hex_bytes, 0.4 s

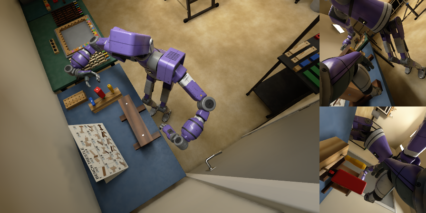R -560 1079 618, 53 4 -85, 85 -4 53, 60, tips 15 9 124, 21 85 126, 4 85 125, -12 85 122. L -27 1208 273, -29 96 6, 48 20 -85, 63, tips 15 -8 124, 21 -86 126, 4 -86 125, -13 -86 122. Base. Camera 2111, -6 93 36, 100 6 0

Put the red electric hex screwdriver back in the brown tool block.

41492C74E8008008005FB8008008008008008008008008008008008007FD8037FB800800800588800800800800800800800800800800800800800800800
